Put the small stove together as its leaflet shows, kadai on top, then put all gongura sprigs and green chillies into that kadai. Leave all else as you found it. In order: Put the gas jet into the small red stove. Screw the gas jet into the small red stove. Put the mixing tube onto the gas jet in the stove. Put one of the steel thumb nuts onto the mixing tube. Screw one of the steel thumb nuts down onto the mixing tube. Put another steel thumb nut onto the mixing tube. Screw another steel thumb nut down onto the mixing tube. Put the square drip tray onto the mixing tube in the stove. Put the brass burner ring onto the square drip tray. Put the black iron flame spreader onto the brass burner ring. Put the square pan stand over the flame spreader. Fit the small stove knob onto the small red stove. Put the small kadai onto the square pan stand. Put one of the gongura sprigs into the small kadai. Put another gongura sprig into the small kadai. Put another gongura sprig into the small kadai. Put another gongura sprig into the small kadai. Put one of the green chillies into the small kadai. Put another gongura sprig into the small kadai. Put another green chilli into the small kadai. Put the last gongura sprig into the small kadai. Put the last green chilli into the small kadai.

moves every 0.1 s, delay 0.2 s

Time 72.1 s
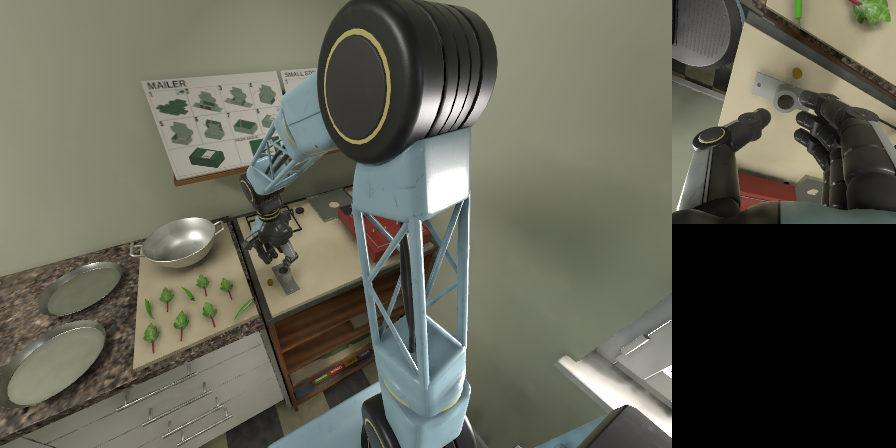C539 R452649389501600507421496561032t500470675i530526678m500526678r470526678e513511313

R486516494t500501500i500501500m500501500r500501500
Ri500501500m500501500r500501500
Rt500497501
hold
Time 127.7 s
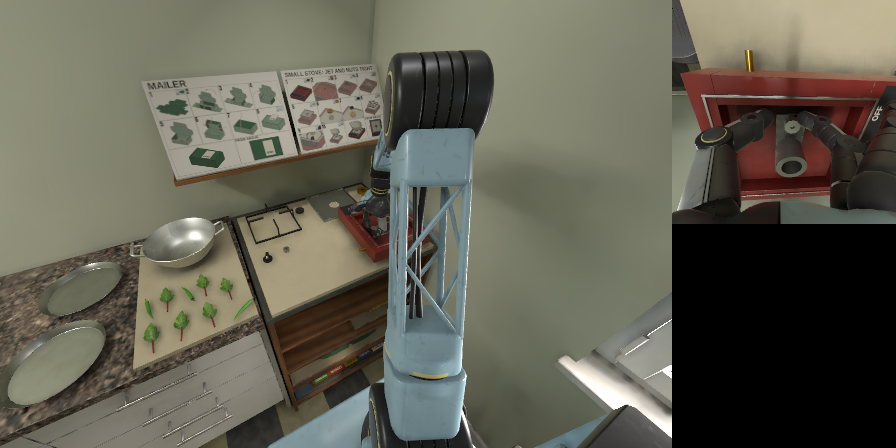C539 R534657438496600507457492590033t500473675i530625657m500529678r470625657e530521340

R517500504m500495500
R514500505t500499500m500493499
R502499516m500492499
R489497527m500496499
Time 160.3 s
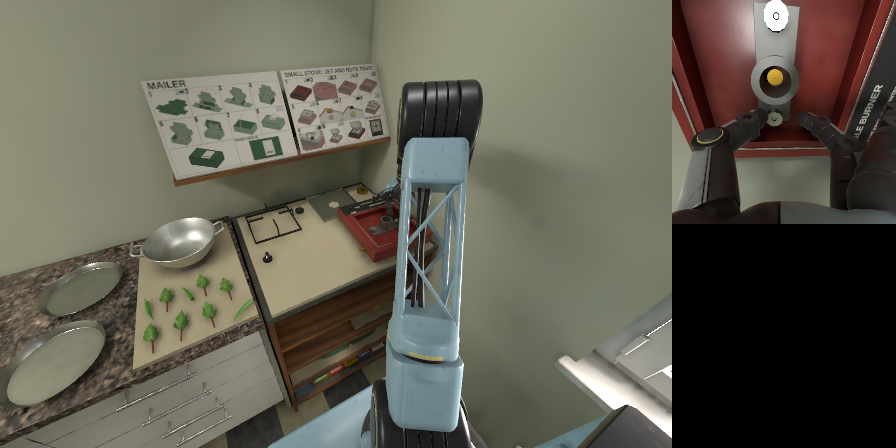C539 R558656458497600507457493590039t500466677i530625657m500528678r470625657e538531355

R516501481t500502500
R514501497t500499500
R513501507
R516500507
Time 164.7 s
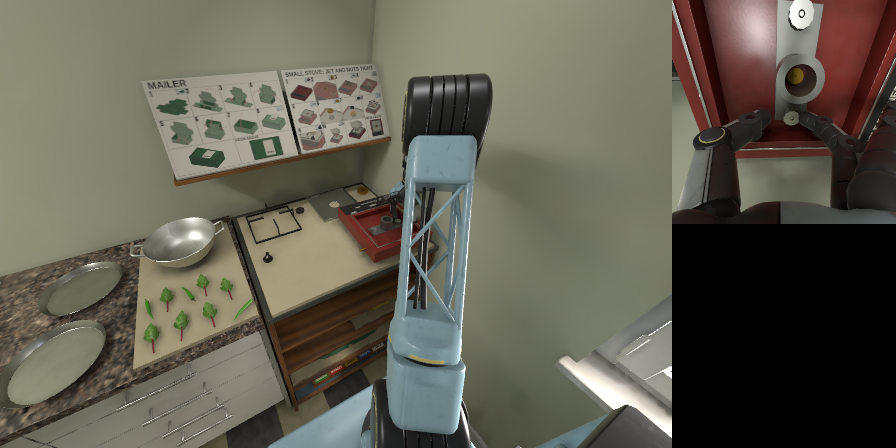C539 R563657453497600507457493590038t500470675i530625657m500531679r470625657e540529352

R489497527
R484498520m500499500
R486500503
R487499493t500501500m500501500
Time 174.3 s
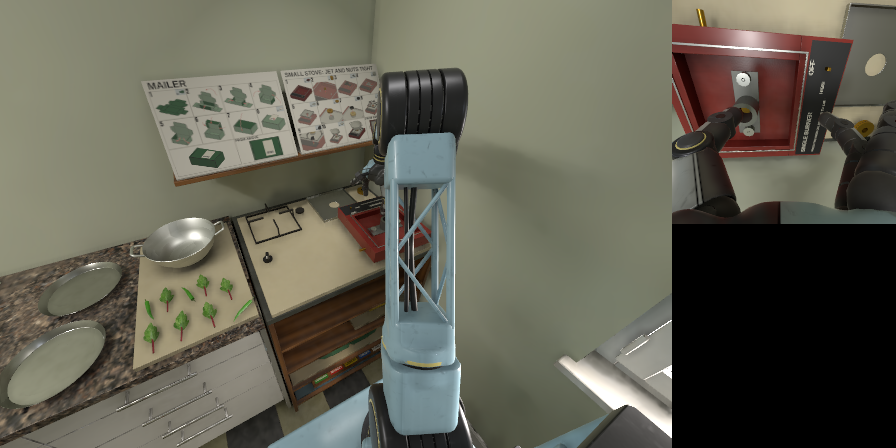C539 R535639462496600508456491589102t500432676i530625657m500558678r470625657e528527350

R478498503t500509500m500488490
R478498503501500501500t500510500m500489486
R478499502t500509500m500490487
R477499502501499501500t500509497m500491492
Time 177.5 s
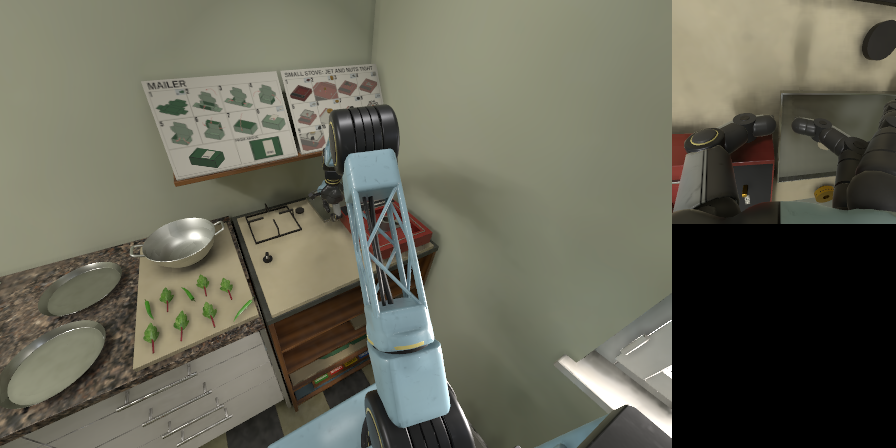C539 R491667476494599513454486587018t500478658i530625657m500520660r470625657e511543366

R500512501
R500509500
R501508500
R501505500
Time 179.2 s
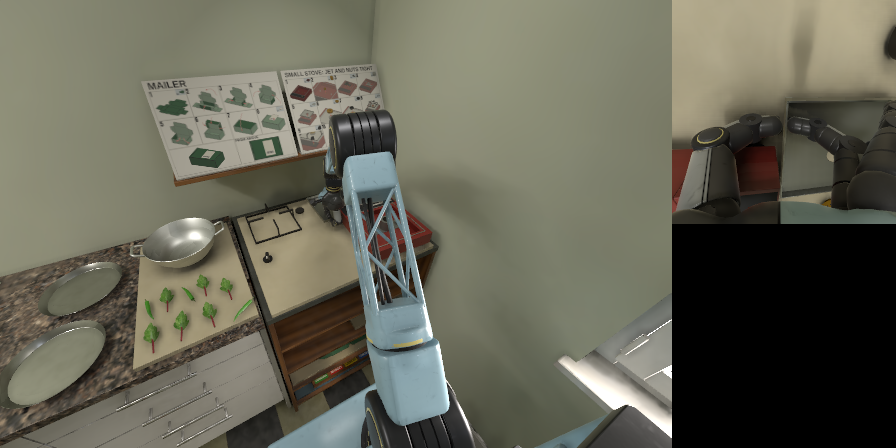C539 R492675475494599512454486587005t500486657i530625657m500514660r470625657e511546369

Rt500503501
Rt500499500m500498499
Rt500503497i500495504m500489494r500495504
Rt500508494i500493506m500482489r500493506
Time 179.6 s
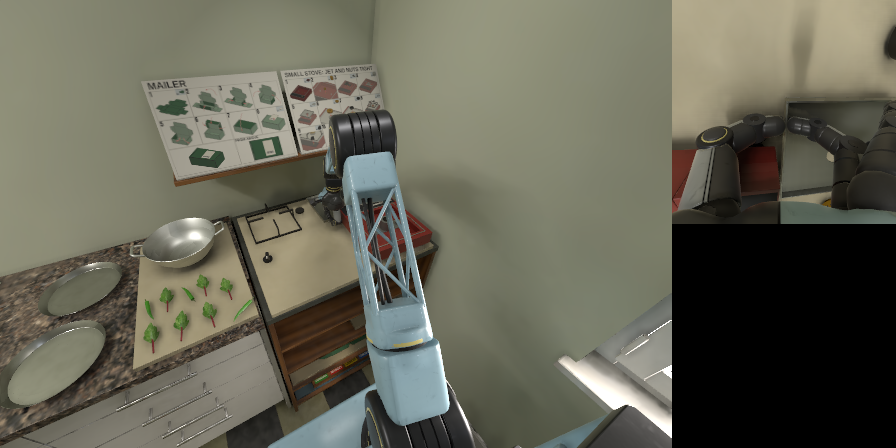C539 R492675475494599512454486587001t500489657i530625657m500514660r470625657e511546369

Rt500511493i500493506m500480487r500493506
Ri500492506m500481488r500492506
Rt500512494i500492506r500492506
Ri500492506r500492505
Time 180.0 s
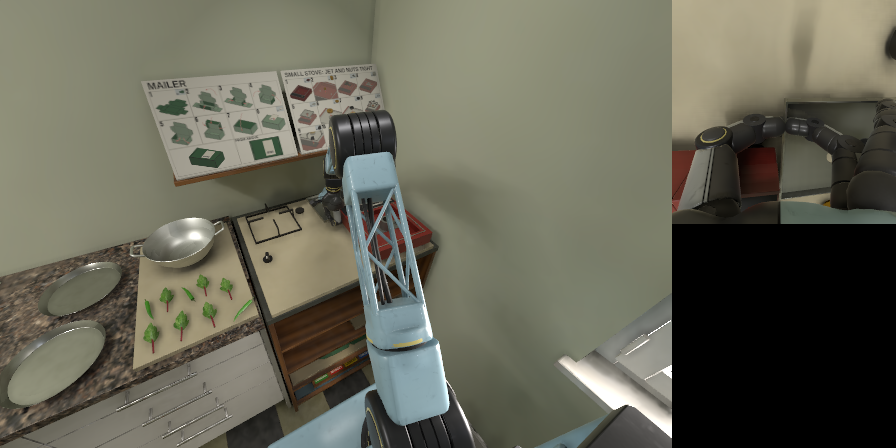C539 R492675475494599512453486587000t500490656i530618662m500510658r470618662e511546369

Rt500512493i500492505r500492505
Ri500492505m500481488r500492505
R497501500500501500500i500492505r500492505
R493500499500502500500i500492505r500492505
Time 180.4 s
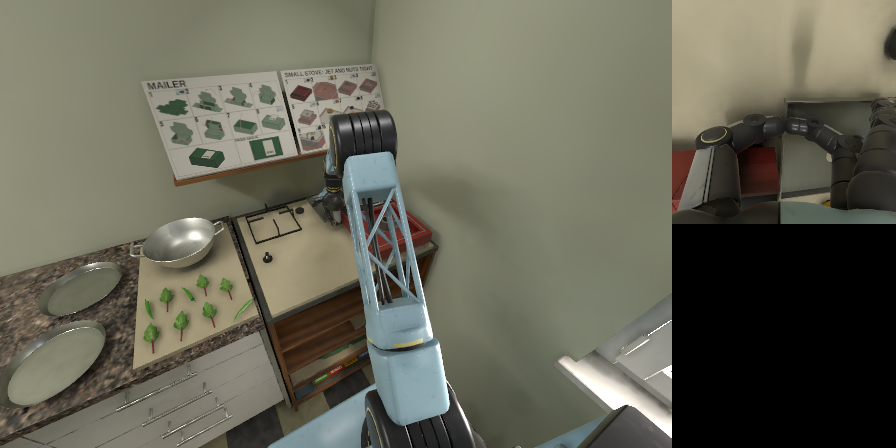C539 R492675475493599513453486587000t500490656i530615665m500510658r470609668e511546369

R488499498499504500500i500492505r500491504
R485499497499504500500
R485500497500504499500i500492505r500495502
R486500496500504499500
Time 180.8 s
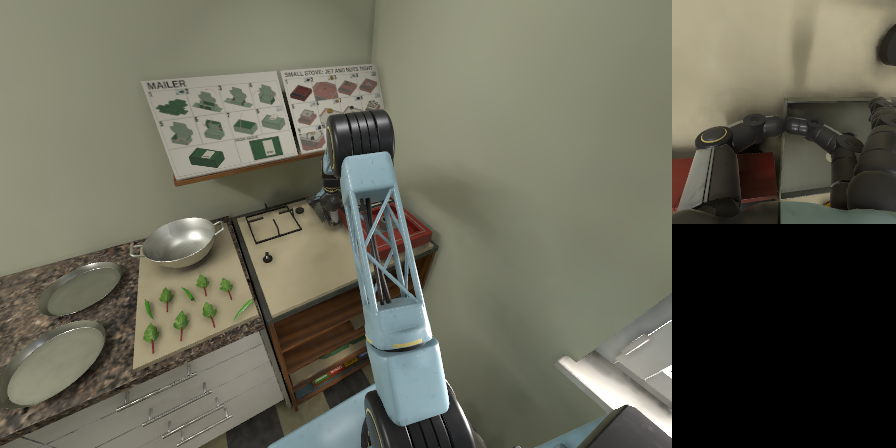C539 R489675475493599513457486589000t500489657i530613666m500510659r470599674e510546369

R488500497499503499500
Ri500492505
hold
hold
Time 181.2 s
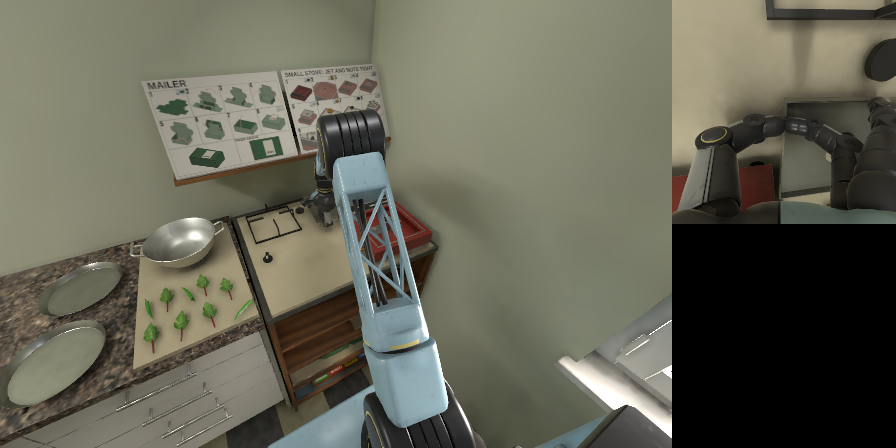C539 R484675474494599514462485591000t500489657i530612667m500510659r470598675e505545367

R495500499499501500500
R491500499499503500500
R488500499499504499500
R488500499499504499500
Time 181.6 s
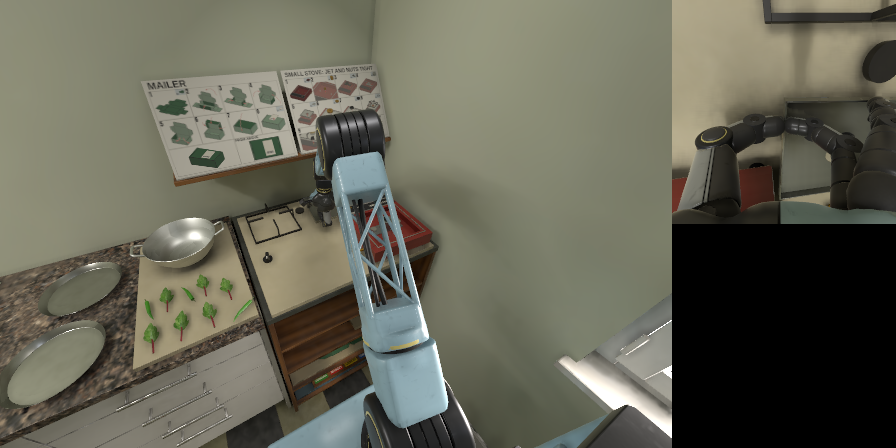C539 R482675473494599514463485592000t500489657i530611667m500510659r470597675e505545367

R489500499499503499500
R490500499499503499500t500510494i500494504m500485491r500498501
Rt500503498i500498501m500495497r500499500
Rt500499500i500499500m500499500r500501500
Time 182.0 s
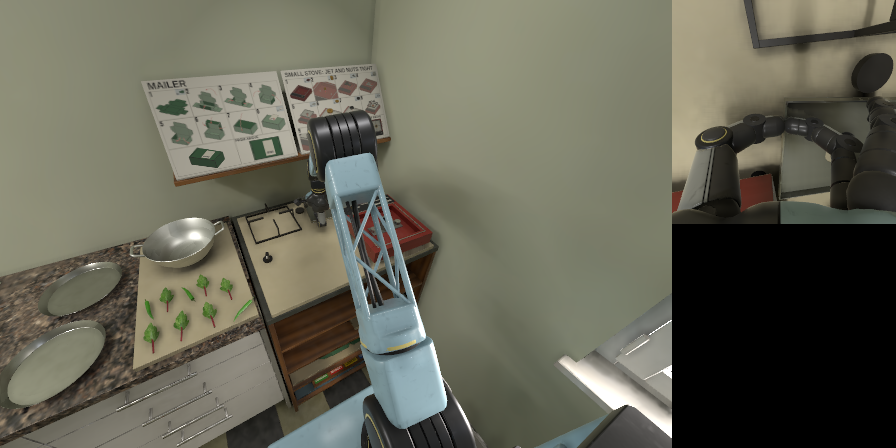C539 R478675473495599514469485594000t500489657i530611667m500510659r470597675e501546367

Ri500499500m500501500r500501500
Rt500499500i500500501
Rt500499500i500499501m500501499r500499500
Rt500497500m500502499
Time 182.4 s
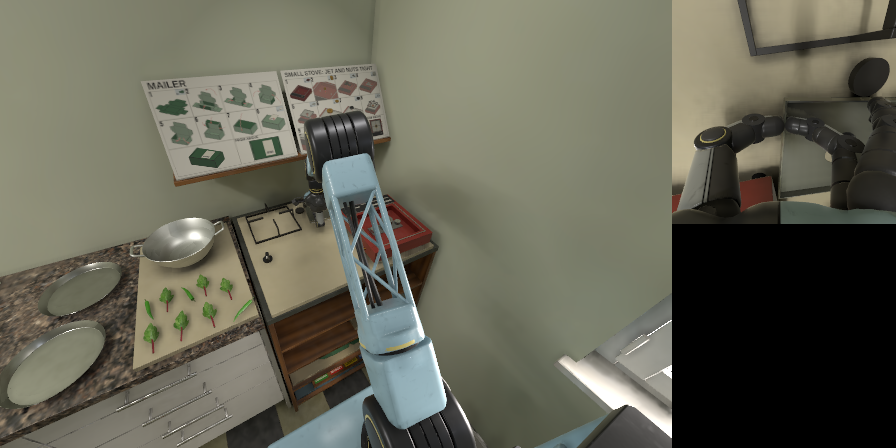C539 R477675473495599514470485594000t500488657i530612666m500511660r470598675e500546366

Rt500491500i500503498m500507499r500506497
Rt500490500i500506495m500508500r500516491
Rt500492501i500508494m500505501r500517489
Rt500494502i500509493m500502501r500516489
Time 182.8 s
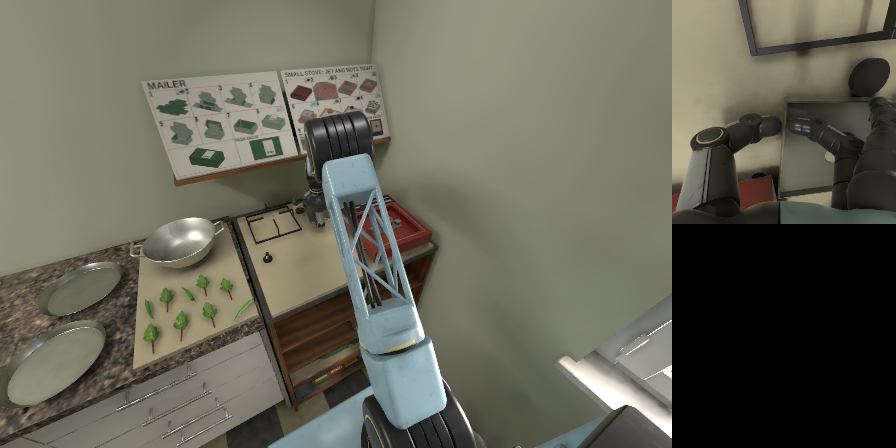C539 R477675473495599514470485594009t500484657i530614665m500516659r470601673e500546366

R500501499t500495502r500511492
Rr500508494
Rt500496502r500505496
Rt500496503i500501499
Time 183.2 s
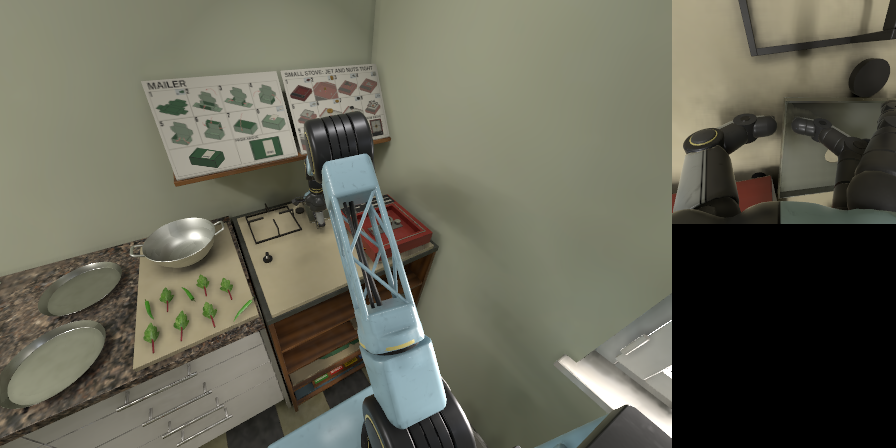C539 R477675473496599514469486594017t500479656i530623658m500519660r470621660e500547367

R500501500
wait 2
R505499501t500497503
R511497503
R519497505
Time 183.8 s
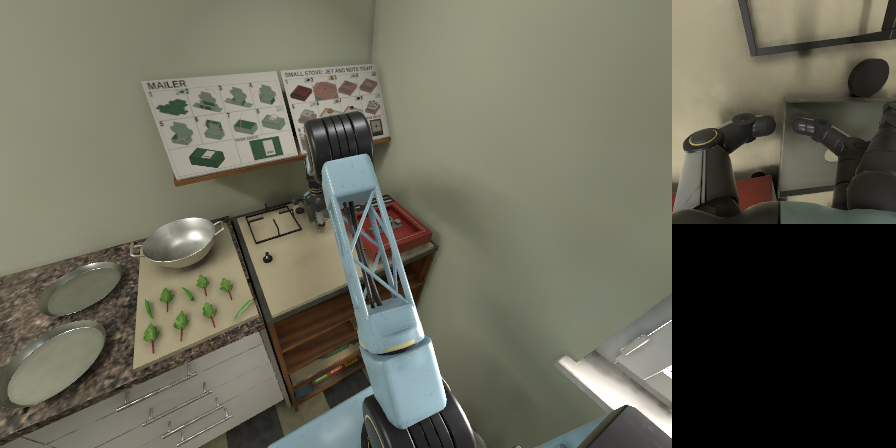C539 R477674473496599513469486594018t500478657i530624657m500519660r470624657e500547367

R523498507t500499501
R524499507500501500500t500502499
R524500507t500503498e508502504
R521502506e507503505
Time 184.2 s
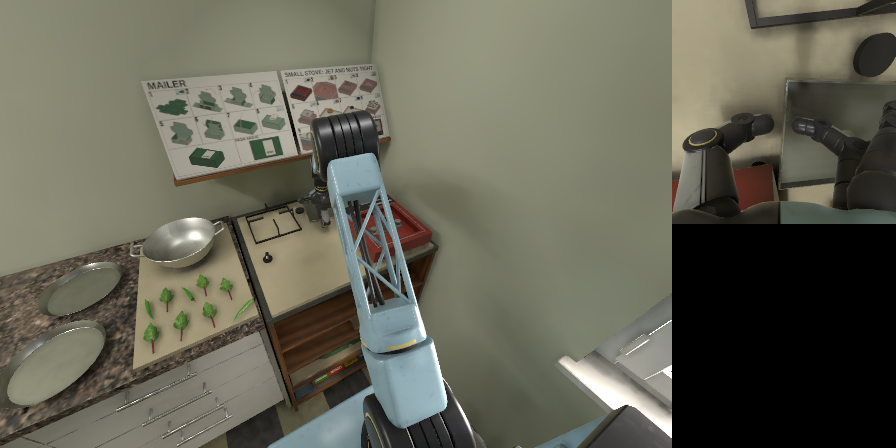C539 R483673475496599513469486594021t500475660i530624657m500519660r470624657e503546367

R516504505e506503505
R511506503
R506507502
R503507501
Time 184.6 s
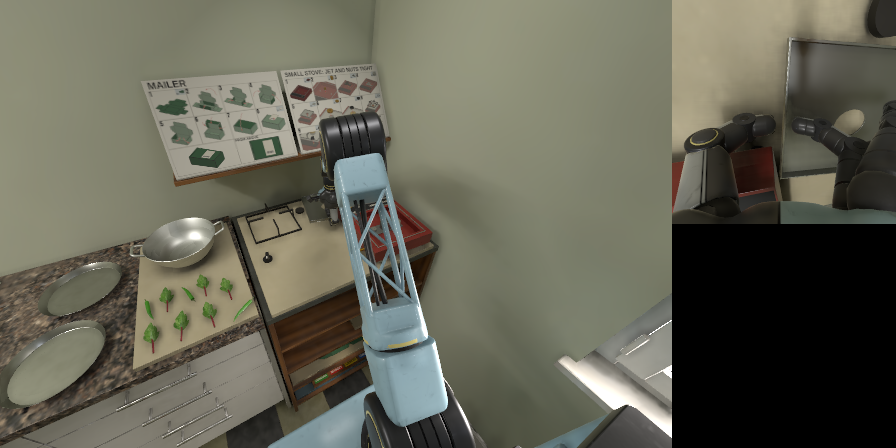C539 R492674478496599513470486594018t500478658i530624657m500519660r470624657e506547369

R502506501500500500500m500498500
Rt500502502m500495500
Rt500502502
Rt500502502m500495500
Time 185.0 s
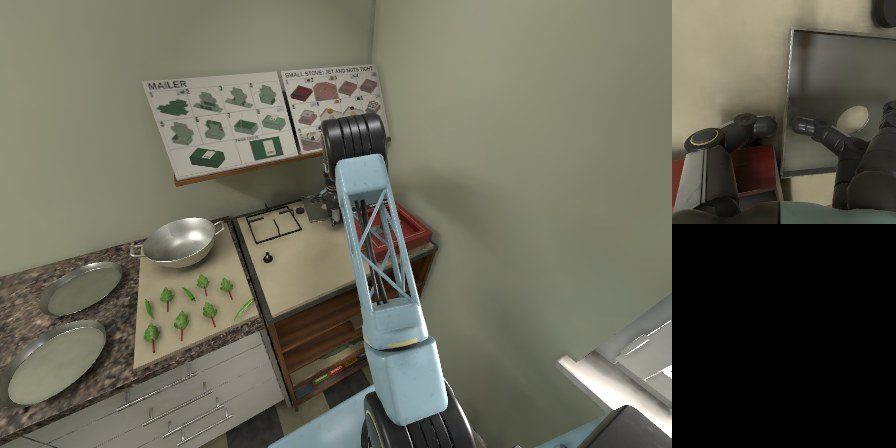C539 R493675478496599513470486595016t500480656i530624657m500519660r470624657e507548370

Rt500502502m500495500
Rt500502502m500495500
Rt500503502m500501500
Rt500503501m500501500
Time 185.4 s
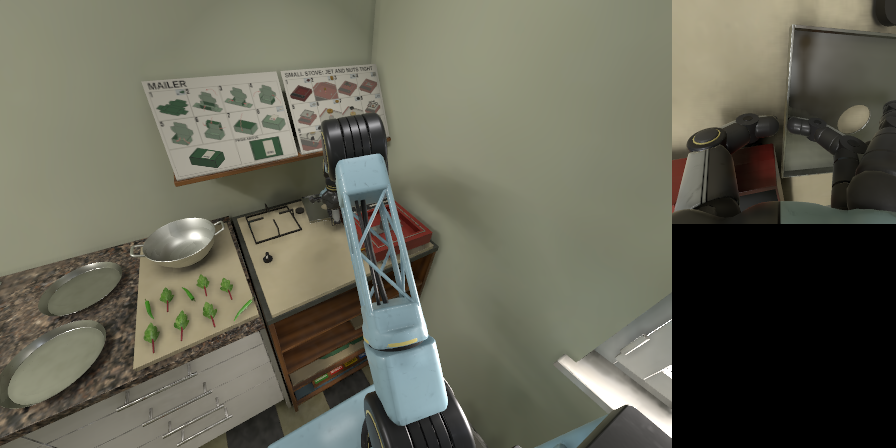C539 R493675478496599513471486595007t500482657i530624657m500512660r470624657e507548370

Rt500503501
Rt500503501
Rt500503501
Rt500503501
hold
Rt500503502
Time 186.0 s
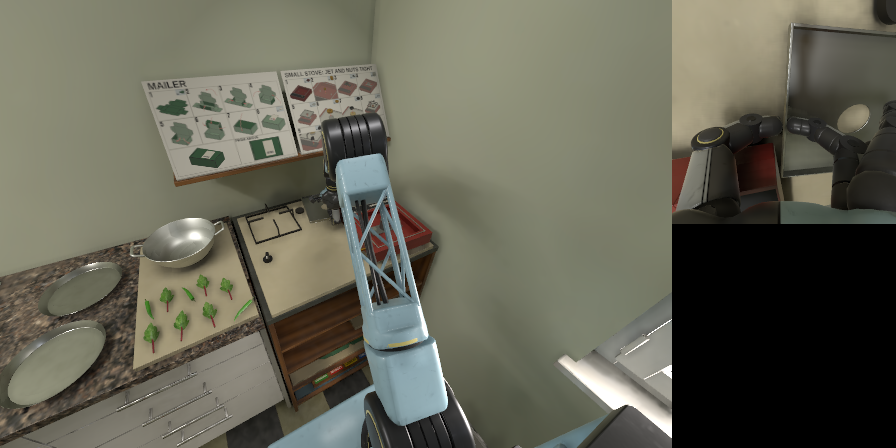C539 R493675478496599513470486595004t500486656i530624657m500513660r470624657e507548370

hold
Rt500503502
Rt500499500m500496499
Rt500504497i500494505m500488494r500495504
Rt500509494i500493506m500480488r500493506
Rt500511493i500492506m500481487r500493506
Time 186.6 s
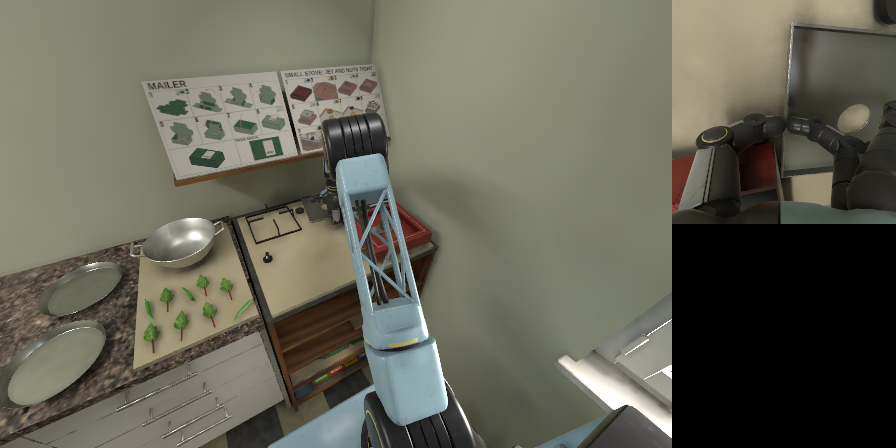C539 R494675478496599513470486594000t500490657i530624657m500513660r470624657e507548370

Rt500512493i500492506m500481488r500492506
Ri500492506r500492506
Rt500512494i500492505r500492506
Ri500492505r500492505
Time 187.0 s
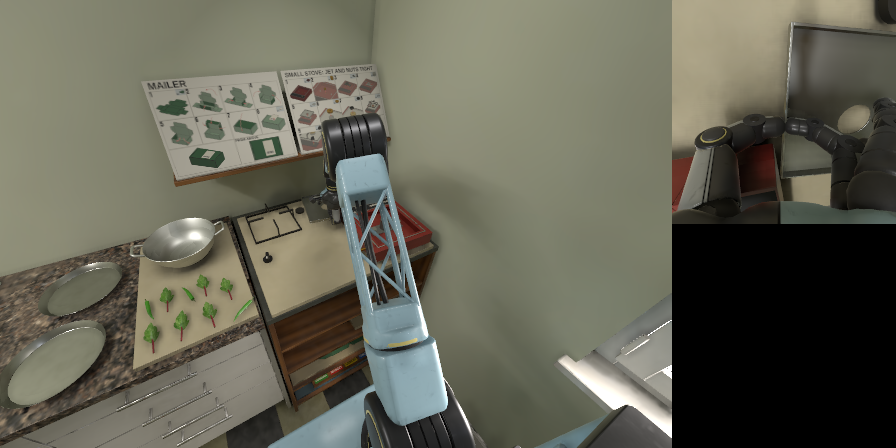C539 R494675478496599513470486595000t500490655i530617663m500510658r470618663e507548370

Ri500492505r500492505
R499503501i500492505
R499500501500500500500i500492504r500494503
R499496502499499500500i500493504
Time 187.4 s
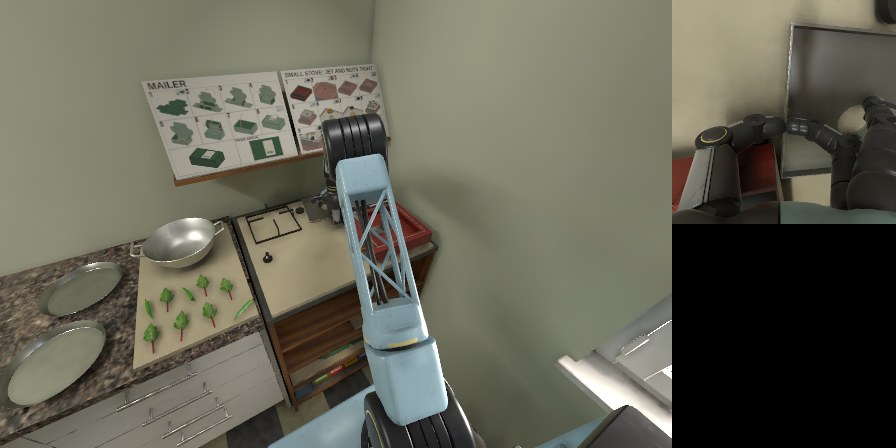C539 R494675478496599513470487595000t500490656i530607670m500510658r470607670e507548370

R499491502498499499500
R499486501497499499500t500512492i500494503m500481487r500495503
R499484500497499499500i500496502m500480487r500495503
R500483501497499499500
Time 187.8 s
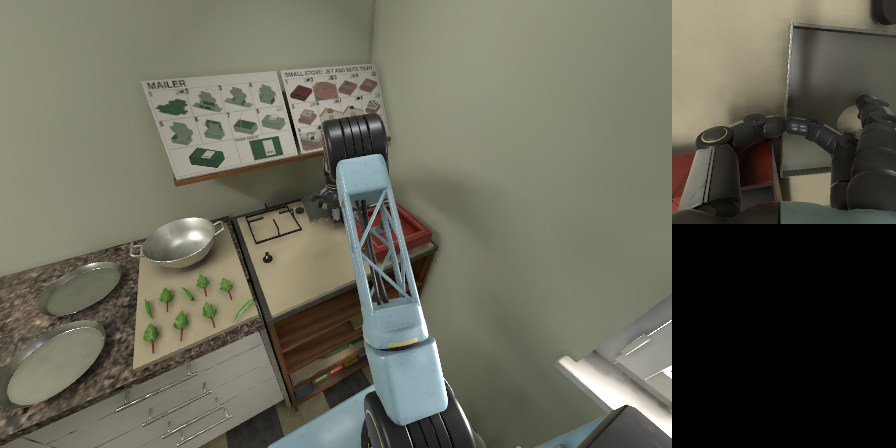C539 R493674478496599511469488594000t500490657i530600674m500510659r470601673e507548370

R500482500497498499500i500498501r500499500
R500481499496498499500
R501482498496497499500
R501484499496497498500r500498501
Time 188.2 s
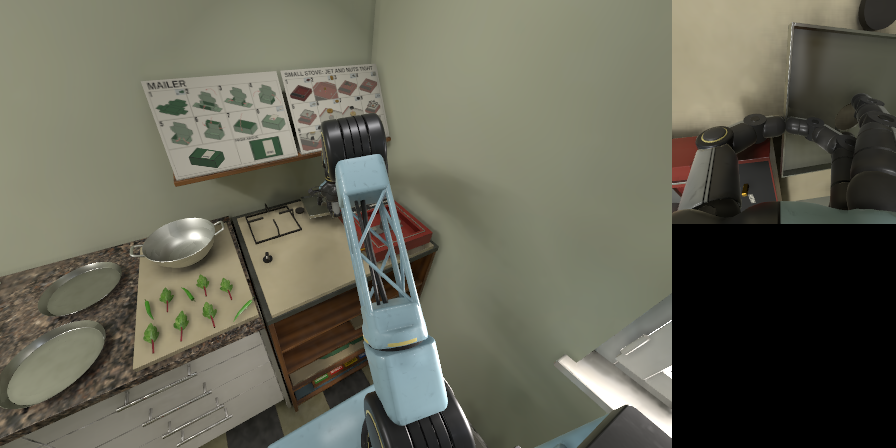C539 R493667478498600506468493594000t500490657i530596676m500511660r470597676e507548370

R501485499496497498500
R501485498495498498500
R502485497495498498500
R504486495495498498500
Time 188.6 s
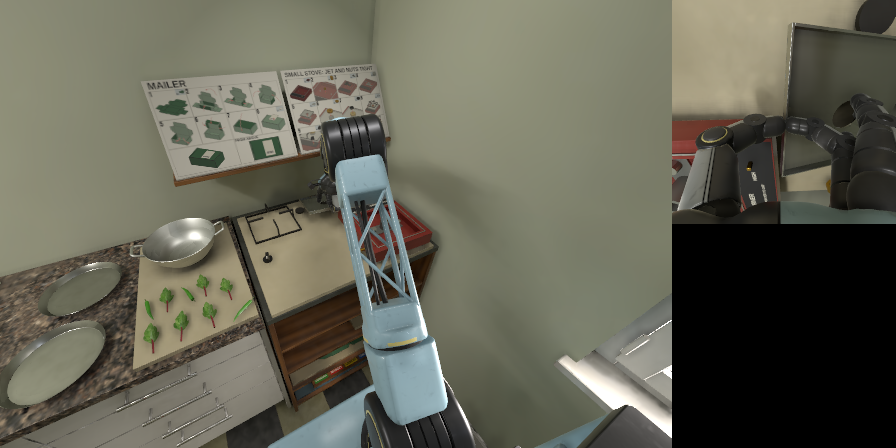C539 R494660478500600500464501593000t500490657i530595676m500511660r470596676e507549371

R505489492495498498500
R508491490496499499500
R509492489496499499500
R510491489496499498500
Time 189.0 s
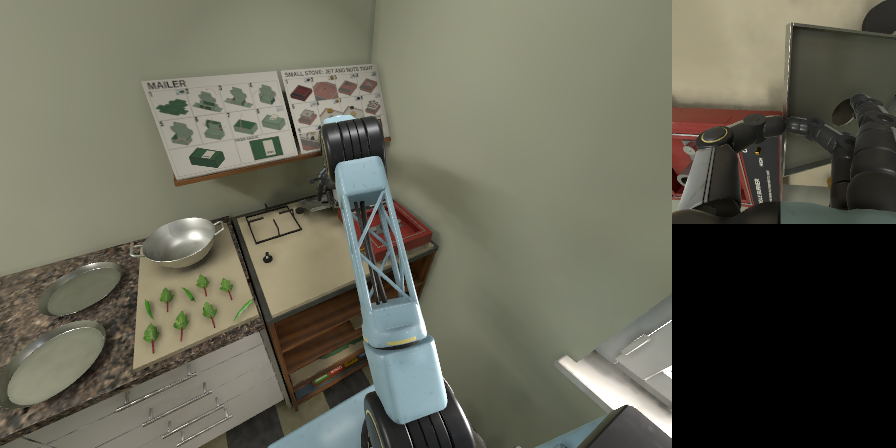C539 R495655475504600492461509592000t500490657i530595676m500511660r470595677e507550372

R510491489495499498500
R511489488494499497500
R513486488492499496500
R513484488490499496500
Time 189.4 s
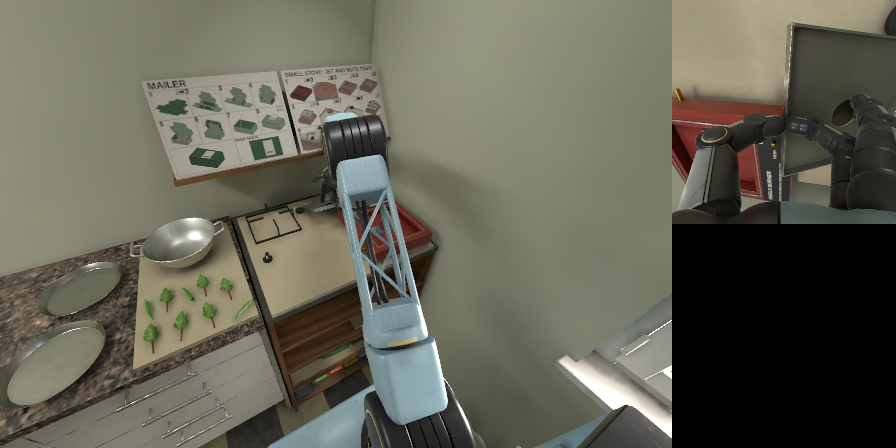C539 R499652470506599485460516590000t500490657i530595676m500511660r470595677e508549371

R512483489489499496500
R512482490489499495500
R510481491489499495500
R509480492489499495500
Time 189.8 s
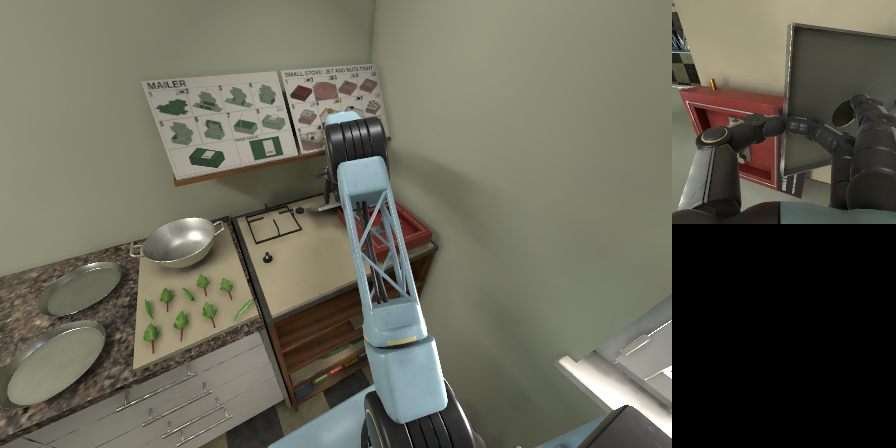C539 R505646465512595472460531586000t500490657i530595677m500511660r470595677e508551373

R510476490491499495500
R510472488492500496500
R510468486494500497500
R512468487495500498500m500478484
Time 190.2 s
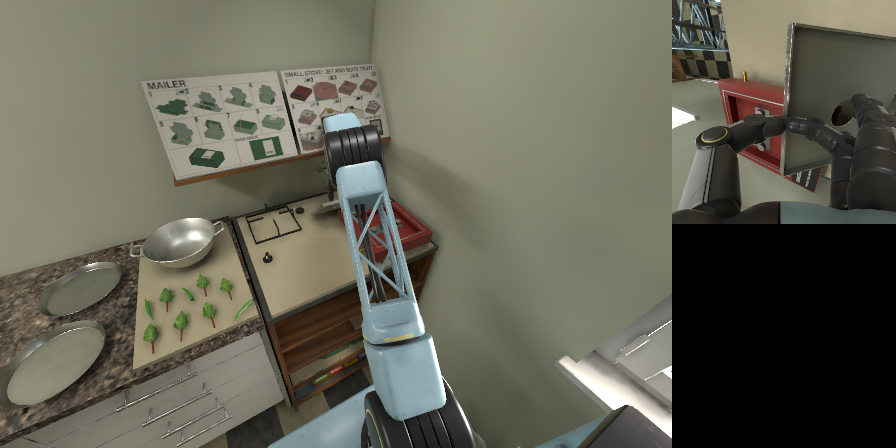C539 R509637461520589458462546580000t500490657i530595677m500511660r470595677e508555376

R513467487495500498500
R515467487496500498500
R518468487
R522468485499500500500
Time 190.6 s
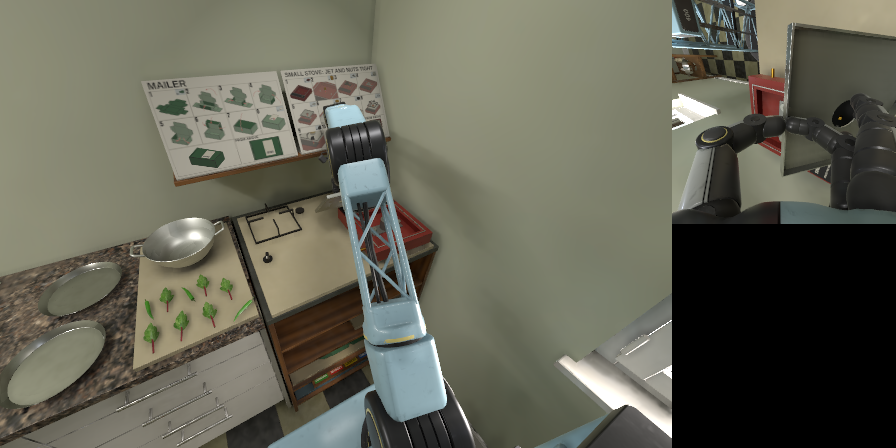C539 R514624455523584451464554576000t500490657i530595677m500511660r470595677e509553375

R530474484
R536482485
R542491486501500500500
R543497486
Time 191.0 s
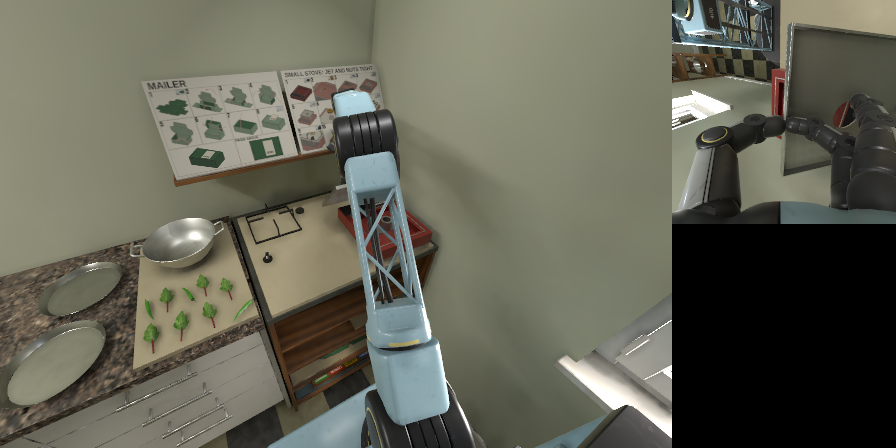C539 R524611449524583449464556574000t500490657i530595677m500511660r470595677e513545369

R543503489
R539506492501500500500
R531508495
R521507497502500500500
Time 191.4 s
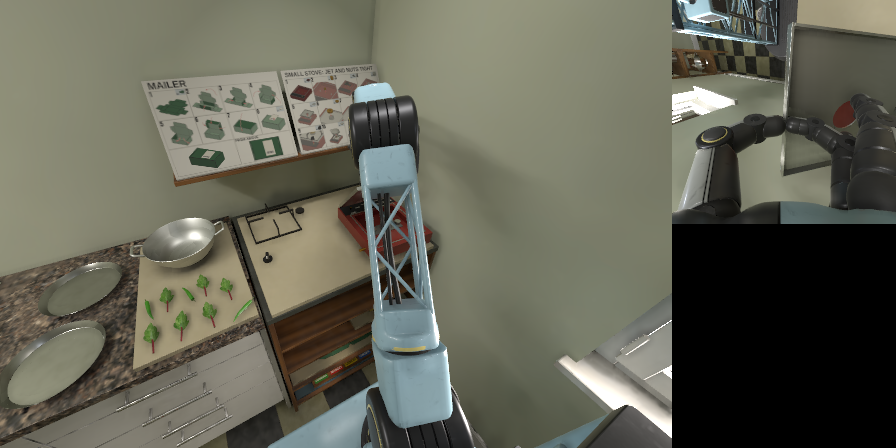C539 R541610444524583449464556575000t500490657i530595677m500511660r470595677e520539364

R511503498
hold
hold
hold
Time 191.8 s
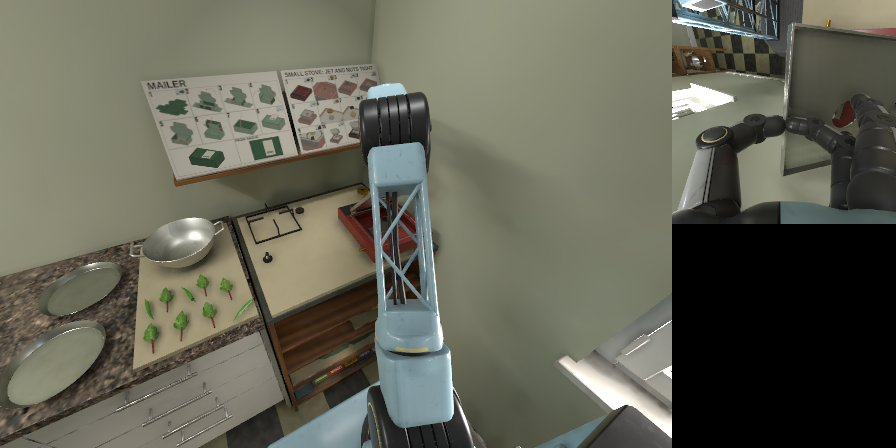C539 R551613442524583450464555575000t500490657i530595677m500511660r470595677e524538363

R500506499501499501500
R500512498502499501500
R501513496504500502500
R501511495506500503500
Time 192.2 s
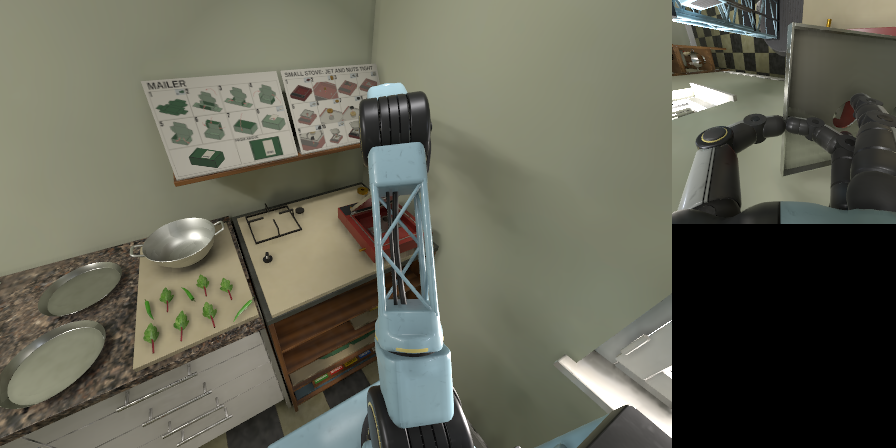C539 R551614442524584451464555575000t500490657i530595677m500511660r470595677e524537363

R503510492507500503500
R504510491508500504500
R505512489509500504500
R506513487511500505500
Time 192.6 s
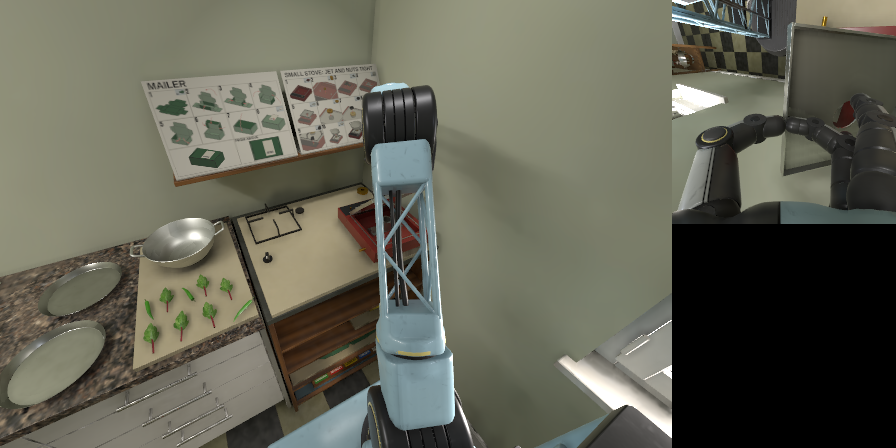C539 R552620440521587456462549578000t500490657i530595677m500511660r470595677e525534358

R506514487512500505500
R506515487512500506500
R506516487512500506500
R506517488512500506500
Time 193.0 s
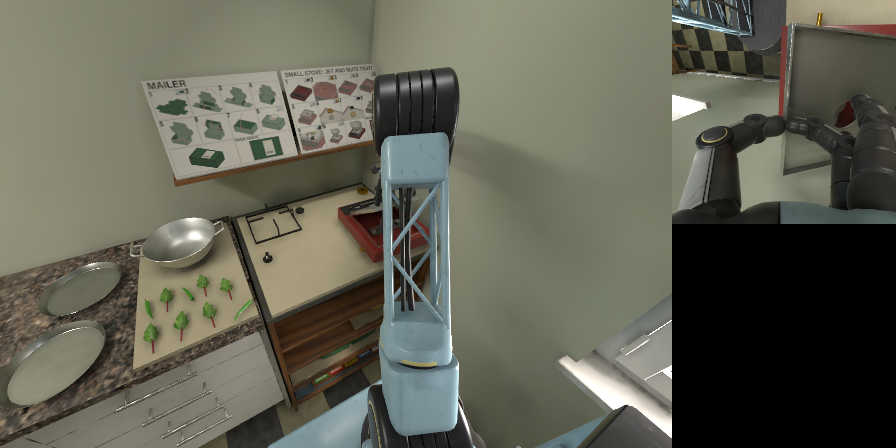C539 R554626435516593468459536584000t500490657i530595677m500511660r470595677e527526349

R506517489512500505500
R505517490511500505500
R504516491510500505500
R504513493509500504500
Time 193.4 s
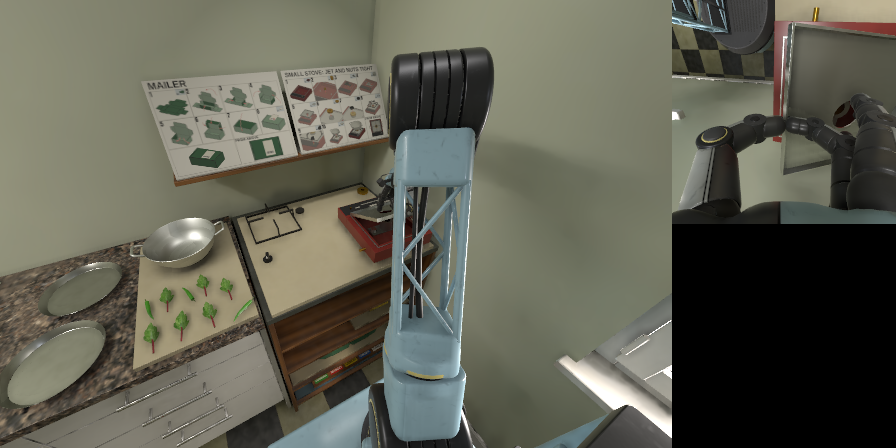C539 R557634431508598483457519588000t500490657i530595677m500511660r470595677e531520338

R503510495508500503500
R501507496506500503500
R501504497
hold
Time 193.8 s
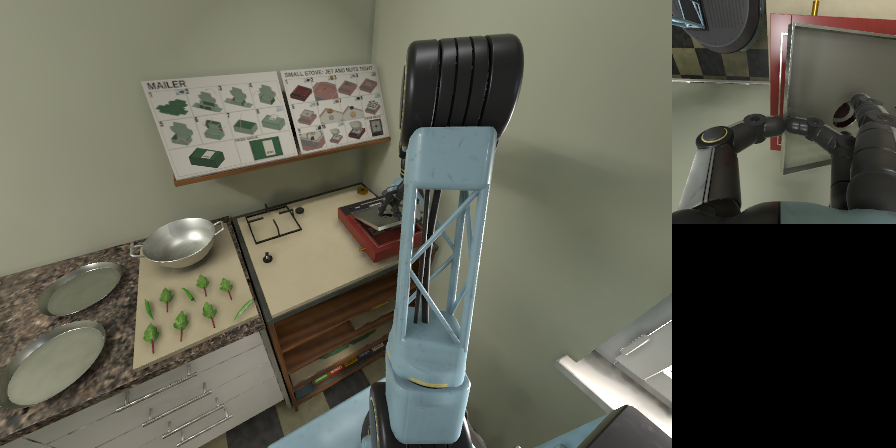C539 R558641428503600495456506590000t500490657i530595677m500511660r470595677e533517332

R500499500501500500500
hold
R500499500
R500502500502501501500
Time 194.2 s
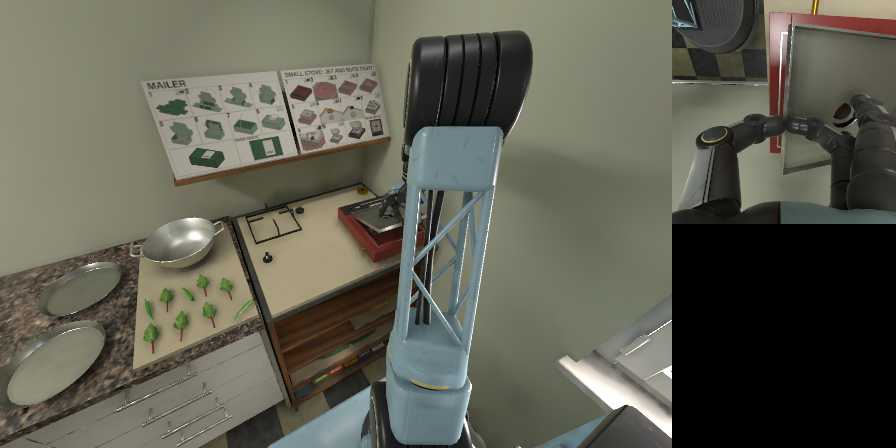C539 R558642427501600497456503590000t500490657i530595677m500511660r470595677e534516331

R501505499503501501500
R501506499504500501500
R501506499505500502500
R501507498505500502500
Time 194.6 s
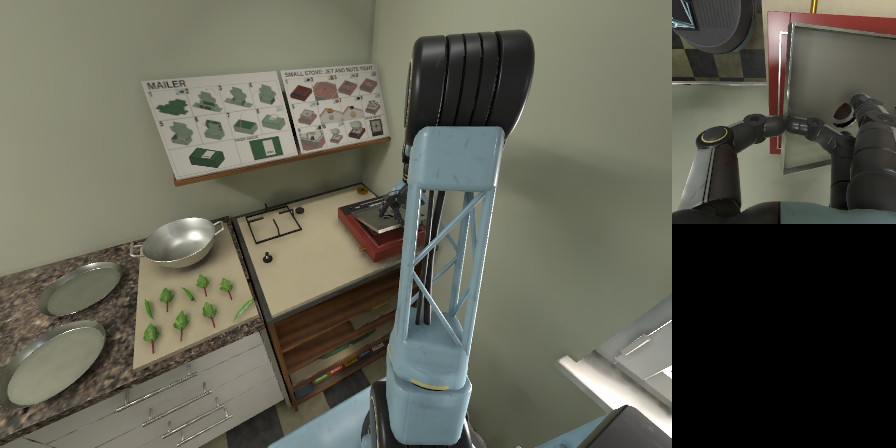C539 R558643427501600499457501590000t500490657i530595677m500511660r470595677e534516331

R501506497505500502500
R501506497504500502500
R501507497504500502500
R502507498505500502500
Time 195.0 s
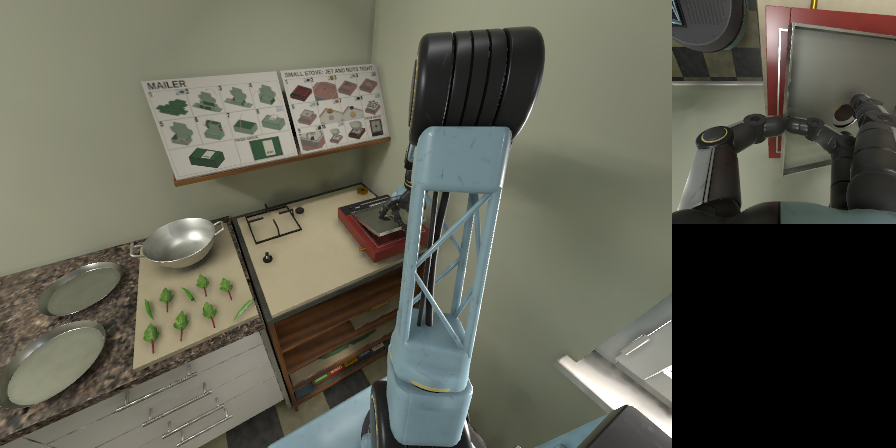C539 R559646427498600505457495590000t500490657i530595677m500511660r470595677e535515329

R501507498505500502500
R501505498505500503500
R501506498504500502500
R501505498504500502500
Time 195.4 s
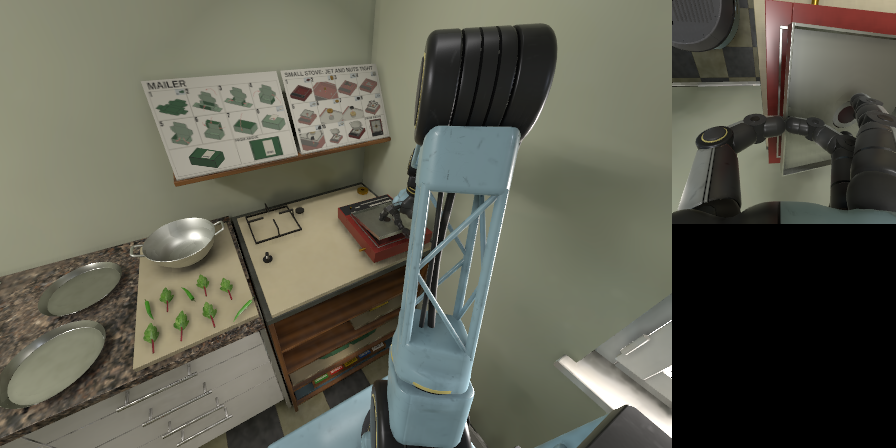C539 R559649426496599510457489590000t500490657i530595677m500511660r470595677e536515327

R500504498503500502500
R501502499
hold
R500499499501500500500t500511493m500478484
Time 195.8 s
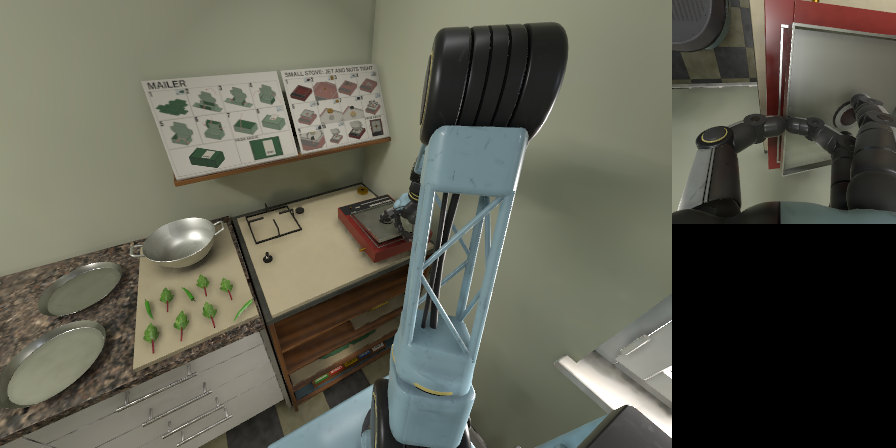C539 R559652426493599515458484589000t500490657i530595677m500511660r470595677e538515327

hold
hold
R501501499502500501500
R501504499503500501500
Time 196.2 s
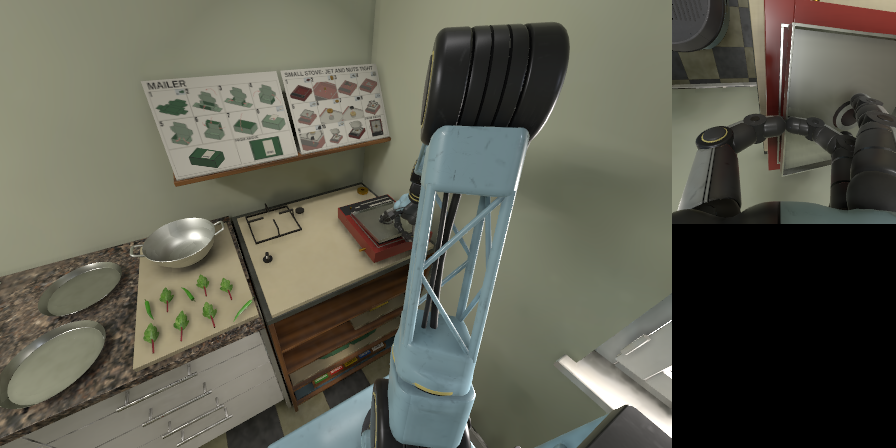C539 R559653426493599515458483589000t500490657i530595677m500511660r470595677e538515327

R500506499504500502500
R500507499504500502500
R500506499504500502500
R500505500
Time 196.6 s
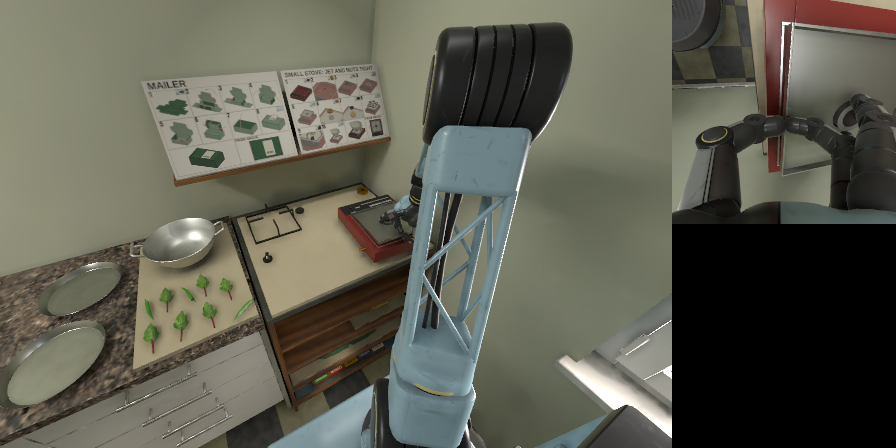C539 R559654426492598518458480588000t500490657i530595677m500511660r470595677e539515326

R500504500502500501500
R500504500502500501500
hold
hold
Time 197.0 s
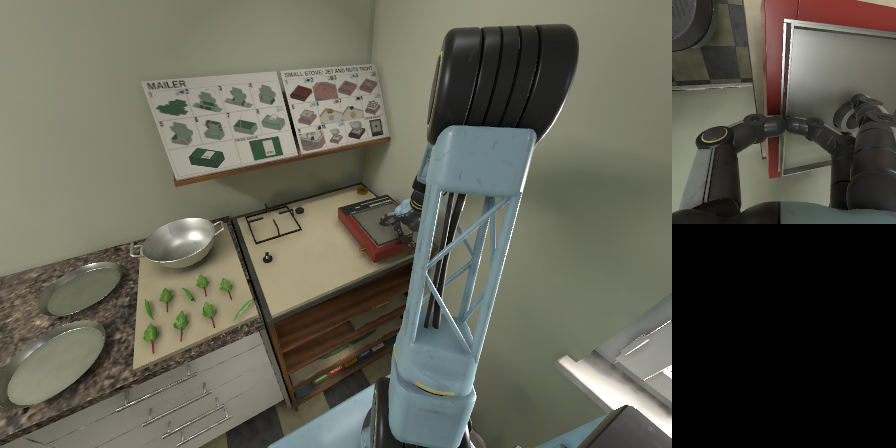C539 R559657426490597522458476588000t500490657i530595677m500511660r470595676e540515327

hold
R500499500
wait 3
R500500500t500507496m500486491
Rt500501500m500497499
Rt500499500m500500501
R500500500500500500500m500500499
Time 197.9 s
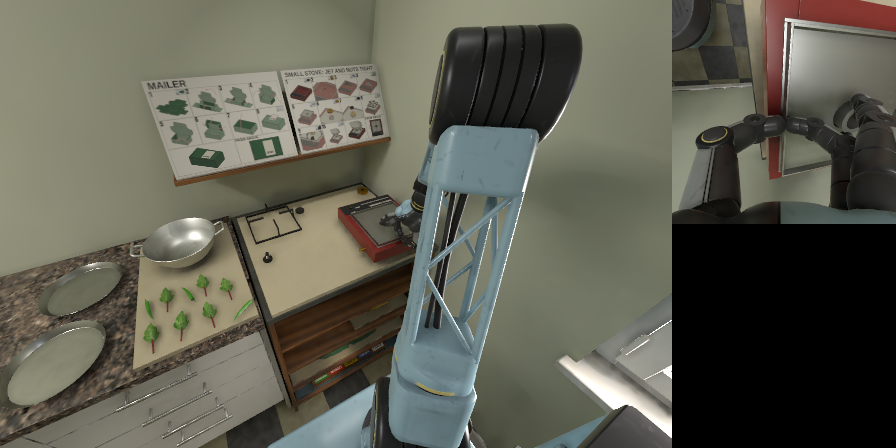C539 R559657426490597522458475588000t500490657i530595677m500511660r470595676e541515326

Rt500498500m500500499
Rm500501499
Rt500495500m500504499
Rt500491501i500512493m500506499r500512493
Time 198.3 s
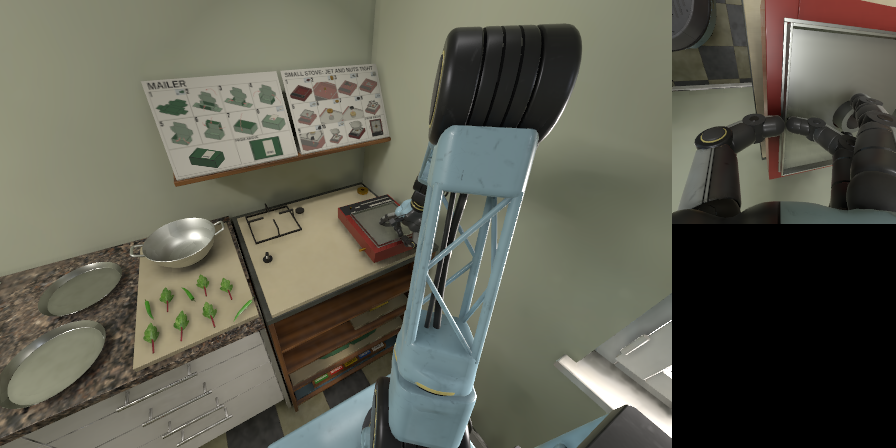C539 R559657426490597522458475588001t500489657i530595677m500513661r470595677e541515326

Rt500490501i500515492r500515492
Rt500491501i500527482m500502500r500527482
Rt500493501i500521485
Rt500494502i500513490m500499500
